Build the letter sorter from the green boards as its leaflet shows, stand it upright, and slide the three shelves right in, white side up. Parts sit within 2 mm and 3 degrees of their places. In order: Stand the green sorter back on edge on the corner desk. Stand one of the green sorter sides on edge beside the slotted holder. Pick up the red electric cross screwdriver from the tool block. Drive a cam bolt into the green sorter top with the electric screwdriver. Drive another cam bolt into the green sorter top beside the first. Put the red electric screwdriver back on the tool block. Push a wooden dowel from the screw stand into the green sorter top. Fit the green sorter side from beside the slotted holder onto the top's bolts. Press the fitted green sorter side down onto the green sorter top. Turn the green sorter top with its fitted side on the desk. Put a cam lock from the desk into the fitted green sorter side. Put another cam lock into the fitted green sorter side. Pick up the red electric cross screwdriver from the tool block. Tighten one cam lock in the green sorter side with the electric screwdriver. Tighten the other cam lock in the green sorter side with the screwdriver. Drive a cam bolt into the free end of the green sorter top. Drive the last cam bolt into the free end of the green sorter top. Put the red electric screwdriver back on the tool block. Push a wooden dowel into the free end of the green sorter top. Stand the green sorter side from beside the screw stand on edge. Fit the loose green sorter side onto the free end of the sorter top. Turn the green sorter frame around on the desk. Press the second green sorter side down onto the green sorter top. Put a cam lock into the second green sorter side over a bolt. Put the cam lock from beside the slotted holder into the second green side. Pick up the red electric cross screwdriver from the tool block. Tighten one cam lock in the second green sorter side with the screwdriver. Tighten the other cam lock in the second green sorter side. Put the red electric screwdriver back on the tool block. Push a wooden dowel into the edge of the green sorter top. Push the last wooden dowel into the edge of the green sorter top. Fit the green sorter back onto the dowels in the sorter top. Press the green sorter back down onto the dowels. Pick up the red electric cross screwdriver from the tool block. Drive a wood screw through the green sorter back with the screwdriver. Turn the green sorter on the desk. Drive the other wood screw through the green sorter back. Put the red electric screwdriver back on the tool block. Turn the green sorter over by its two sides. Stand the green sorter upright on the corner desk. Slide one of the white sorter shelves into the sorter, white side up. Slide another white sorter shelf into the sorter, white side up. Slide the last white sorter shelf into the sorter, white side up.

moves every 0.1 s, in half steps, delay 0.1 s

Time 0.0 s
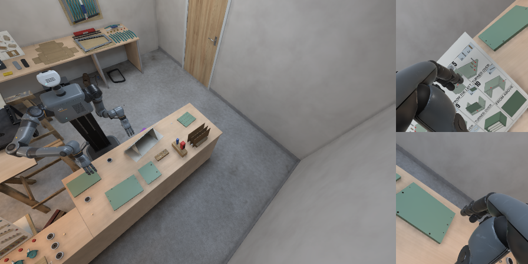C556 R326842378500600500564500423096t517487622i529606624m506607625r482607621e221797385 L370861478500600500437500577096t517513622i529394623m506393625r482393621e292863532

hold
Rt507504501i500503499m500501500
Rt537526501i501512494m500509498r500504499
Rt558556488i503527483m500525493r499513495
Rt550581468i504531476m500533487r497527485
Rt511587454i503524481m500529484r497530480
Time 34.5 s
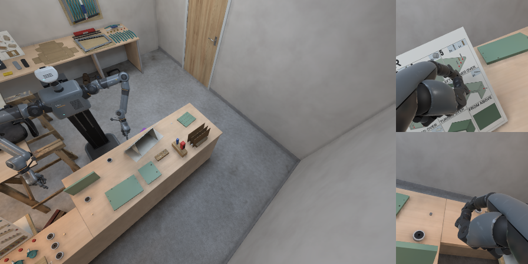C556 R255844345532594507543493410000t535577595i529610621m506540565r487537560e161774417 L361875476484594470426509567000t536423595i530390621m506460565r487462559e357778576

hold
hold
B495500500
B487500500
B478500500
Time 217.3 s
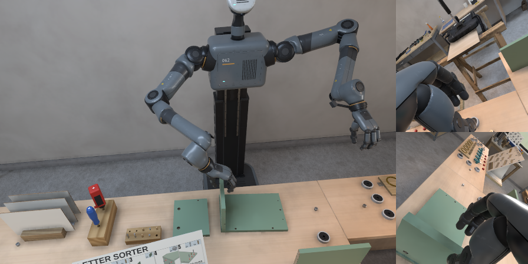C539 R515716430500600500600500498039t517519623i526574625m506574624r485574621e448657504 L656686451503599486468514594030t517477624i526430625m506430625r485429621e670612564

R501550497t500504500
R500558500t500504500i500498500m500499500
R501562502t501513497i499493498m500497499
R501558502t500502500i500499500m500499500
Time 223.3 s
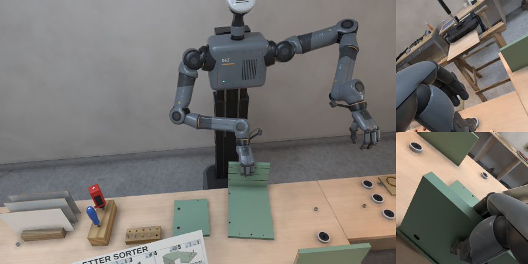C539 R549737467501600500506500400009t520536623i525562625m506560624r486558620e468698536 L656686451503599486468514594030t517477624i526430625m506430625r485429621e670612564

hold
R498500501500490500500
R498500501500480500500
R498500501500474500500t506543473i498470485r500497499
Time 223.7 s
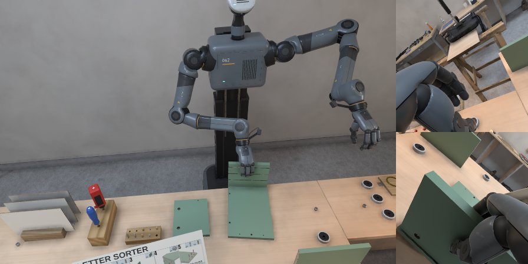C539 R549737467501600500513499401009t521536623i525563625m506559624r487557619e465697535 L656686451503599486468514594030t517477624i526430625m506430625r485429621e670612564

R498500501500472500500
R499500503500482500500
R499500503502496499500t502543474m500489495r500498500
R499500503502514499500
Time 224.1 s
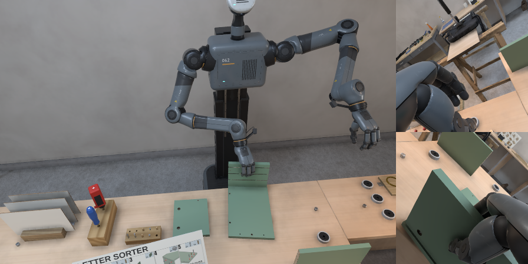C539 R548737467501600499525499403008t523536623i525563625m506558624r487555619e462696535 L656686451503599486468514594030t517477624i526430625m506430625r485429621e670612564

R498500501503524501500e519510504
R498500501501524502500t502543474m500488494r500497499
R498500501500520500500
hold
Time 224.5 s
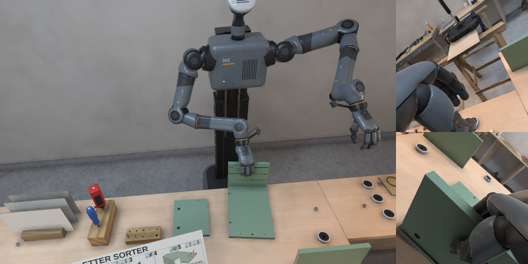C539 R549737467501600500507500400009t519536623i525562625m506560624r486557620e467698536 L656686451503599486468514594030t517477624i526430625m506430625r485429621e670612564

hold
hold
Lt500503501i501495502m500504498r500501500
Rt504543474i498471486r501493497 Lt499514502i501483503m500516487r501513493
Lt500527500i503472500m500523471r502526477
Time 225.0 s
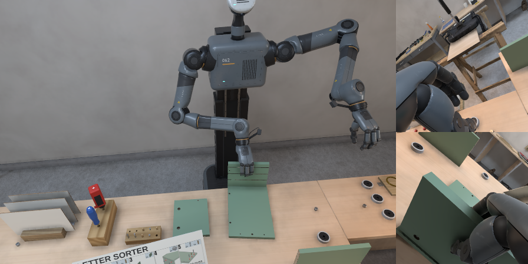C539 R548737467501600500507500400009t519535623i525562625m506560624r486558620e467698536 L656686451503599486468514594031t517478624i526429625m506431624r485430621e670612564

Lt500530497i503472497m500519462r502528457
Lt501522496m500510468r501517459
Li501492498r500505474
Lt500505499m500502493r500499488
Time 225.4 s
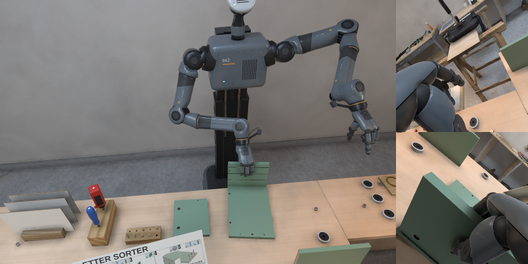C539 R548737467501600500507500400009t519535623i525562625m506560624r486557620e467698536 L656686451503599486468514594065t517508623i529397624m506455584r487461580e670612564

Lm500500496r500499494
hold
hold
Rt501534483i498478490m500490495r501494498 L496506498500502500500t500497501i500502501m500500499
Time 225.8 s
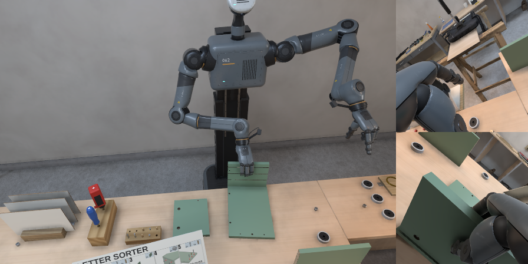C539 R548737467501600500507500400009t519535623i525562625m506560624r486557620e467698536 L656686451503599486468514594071t517513622i529395624m506456576r487460567e670612564

Rt500512496i499492498m500497499r500498499 L492512496501506497500t500492502i499508501
Rt500499500i500501500m500501500r500501500 L488520493502510496500t500489502i499511501
Rt500499500m500501500 L487526492501512494500t500490501i499512500
R500502500t500499500i500502500m500502500r500502500 L483534490503514493500t500490498i499511494
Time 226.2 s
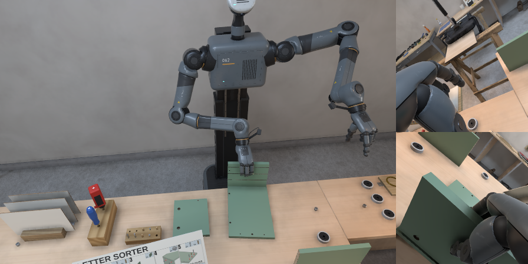C539 R548737467501600500507500400013t519533624i525563625m506561625r486558620e467698536 L654689450504599487474514595057t517504624i528405625m506456575r487460567e671616562

R500498500t500499500i500502500m500502500r500503500 L479540487503518493500t500490493i499512489
R500480500t499494500i501505500m500506500r499506500 L478544486502520492500t500489487i499512485
R499458498t499487500i501510500m500510500r499511501 L475550485503522491500t500489486i499510490
R501436497t499489500m500509500r499511501 L473554485503522491500t500489490i499510495
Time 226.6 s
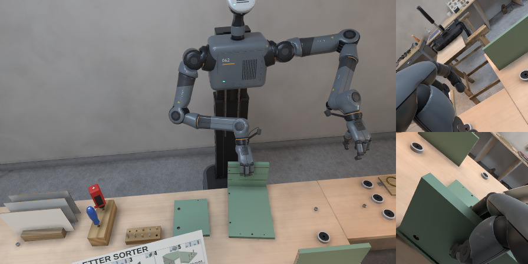C539 R548734467501600500506500400021t518529624i525567625m506566625r486563620e467698536 L650698447508599488488513598034t517490615i527422612m506456575r487460567e672626558

R499422498500502500500t499493500i500504500e504492478 L474550484503522491500t500489496i499509499
R479420495t499498500e493490478 L475552485503524491500t500490499i500506500
R458428488498504501500e479488487 L474552484503524491500t500497500i500503500
R428444479498506501500 L473552485503522491500t500499500
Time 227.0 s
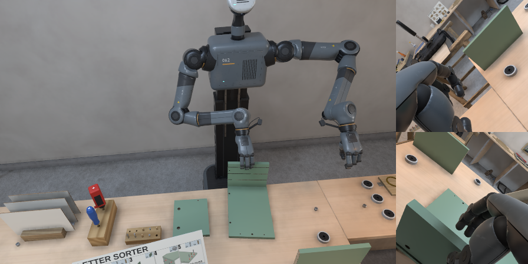C539 R545718466502600499505499400037t517520624i526573625m506573625r485573621e465696532 L645710444514598489507510599016t517477608i526432609m506456575r487460567e671637552

R402458473497508502500 L472550483502522492500
R390464471497508502500 L473552485502524492500t500497500
R391466468496508501500 L474552486503524491500t500498498i500504498m500500499r500500499
R394466468496508501500e442472525 L474552484503522491500t500498500i500501500m500499500r500499500
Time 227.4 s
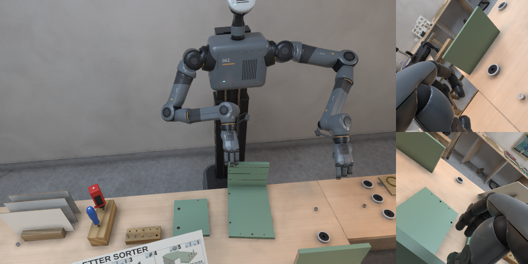C539 R524708460501600497500497400037t517520624i526573625m506573625r485573621e453692537 L639722440518598488525507597015t517476608i526432609m506456575r487460567e669645546

R392466470497508502500e444470524 L474552484503522491500t500499500m500500501
R391464468497508502500e449470525 L474552484503524491500m500500501
R392466470494508502500 L475552485503524491500i500499500
R392466470494510502500 L474552484503522491500r500501500
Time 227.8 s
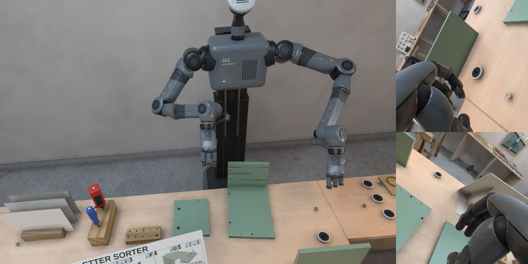C539 R501700453500600494494494400037t517520624i526573625m506573625r485573621e441685543 L634733436523596488542501591013t518474608i526433609m506456575r487459567e665652539

R392466470497510502500 L474552486503522491500
R392464470497508502500 L474550486502522492500
R392466470496508501500 L477548484502522492500
R392466470494510502500 L478544486503520493500
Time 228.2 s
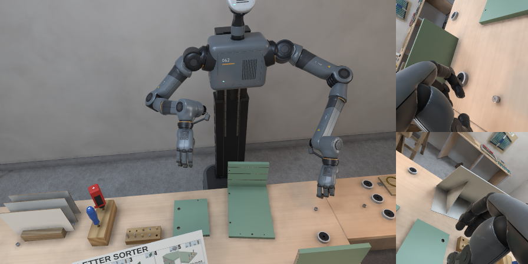C539 R477693445499600491487491401037t517520624i526573625m506573625r485573621e435680547 L628745433528595485557496582013t518474608i526433609m506456575r487460567e659657531

R395466470495508503500 L480538489503518493500
R402468473497508502500 L484532491503514493500
R413470475496508501500 L488526493501510494500
R434478482 L491516494501508497500
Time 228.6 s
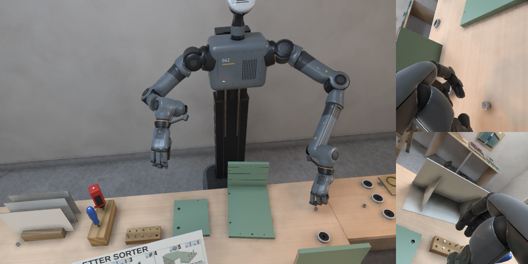C539 R454686439498599488481488403037t517520624i526573625m506573625r485573621e431676548 L624753430531594484566491574013t518474608i526433609m506456575r487460567e655660526

R459486489498504501500e489484498 L494512499502506499500
R481492496 L497506499
hold
R500500500
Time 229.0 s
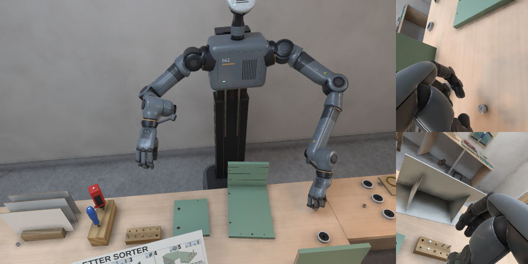C539 R447683436498599487479487403037t517520624i526573625m506573625r485573621e430674548 L623755430531594483569490572013t518474608i526433609m506456575r487460567e654660524

hold
L500502500
L501514497
L501526497
L502532496499500498500
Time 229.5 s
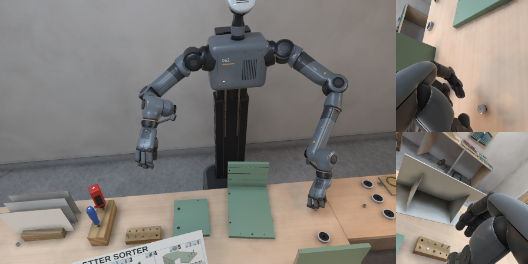C539 R447683436497599487479486403037t517520624i526573625m506573625r485573621e430674548 L623756430531594483569490572013t518474608i526433609m506456575r487460567e653661524

L499532496
L501528497
L500522500
hold
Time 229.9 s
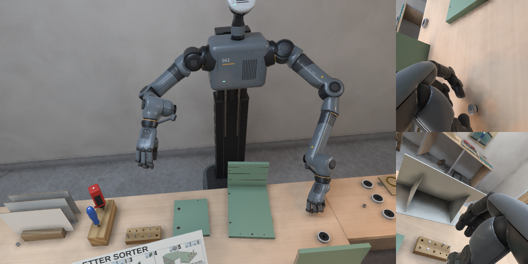C539 R447683436497599487479486403037t517520624i526573625m506573625r485573621e430674548 L624763429532593483569490572013t518474608i526433609m506456575r487460567e649665523

L501502502
hold
L500500500
hold
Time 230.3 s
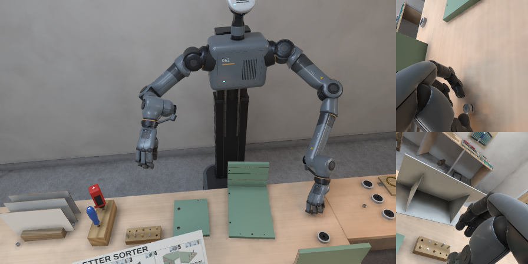C539 R447683436497599487479486403037t517520624i526573625m506573625r485573621e430674548 L624765429532593483569490572013t518474608i526433609m506456575r487460567e649666523

L500504500
L500508500
L500508500
L500508500
L500508500
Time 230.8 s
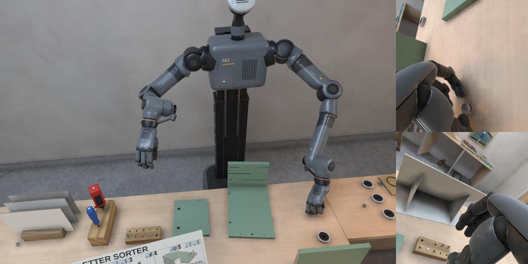C539 R447683436497599487479486403037t517520624i526573625m506573625r485573621e430674548 L624766429532593483569490572013t518474608i526433609m506456575r487460567e648667523

L500510500
L501498502
hold
hold
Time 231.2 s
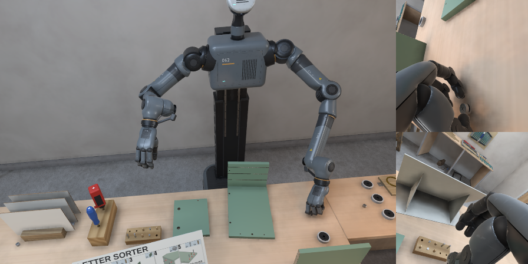C539 R446683436497599487479486403037t517520624i526573625m506573625r485573621e430674548 L624766429532593483569490572013t518474608i526433609m506456575r487460567e648667523

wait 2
L500500500
hold
L498498501
L497496502
